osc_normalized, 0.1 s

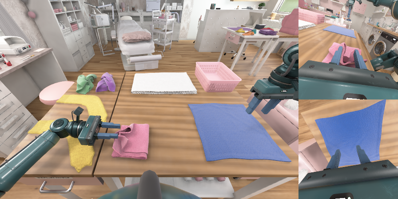R 431 -407 960, 0 0 -100, 1 100 0, 50. L 398 134 875, 1 -100 -10, -100 -1 1, 36. Base. Head 0 40. Camera 114 0 1279, 77 0 -64, 0 -100 0

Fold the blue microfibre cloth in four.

[0.000, 0.000, 0.000, 0.000, 0.000, 0.000, 0.10, -0.001, 0.033, 0.033, 0.089, 0.000, 0.000, -0.08, 0.000, 0.000, 0.000, 0.000, 0.000]
